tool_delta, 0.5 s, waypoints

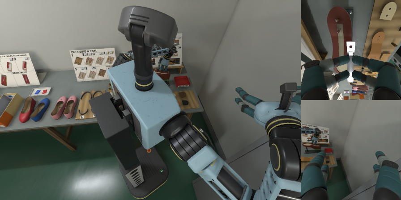R 332 298 253, 39 29 87, 90 -34 -29, 112, tips 19 -66 131, 19 66 131, -19 66 131, -19 -66 131. L 92 781 956, -30 95 -5, 13 -1 -99, 3, tips 19 10 109, 19 -10 109, -19 -10 109, -19 10 109. Base. Camera 975, 0 78 62, 100 0 0

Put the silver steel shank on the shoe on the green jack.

R500500500500500500500 L506476516502500500497t500497498i500504498m500503498r500497498
